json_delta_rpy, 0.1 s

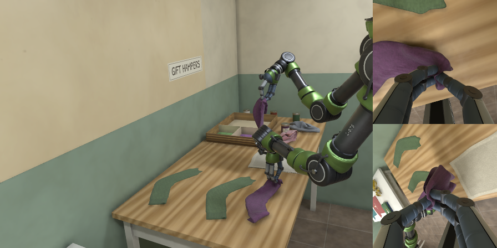R 560 -414 1152, 20 41 -89, -39 -80 -46, 0, tips 0 -14 142, 12 0 144, -12 -1 146. L 452 -179 839, 0 1 -100, -44 -90 -1, 0, tips 0 9 145, 12 -3 146, -12 -4 146. Base. Camera 163 1040 1500, 49 -82 -29, -87 -49 -8

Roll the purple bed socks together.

{"left": {"position": {"x": -4.1, "y": -6.3, "z": -7.5}, "rotation": {"roll": 0.1, "pitch": 0.0, "yaw": -0.5}}}
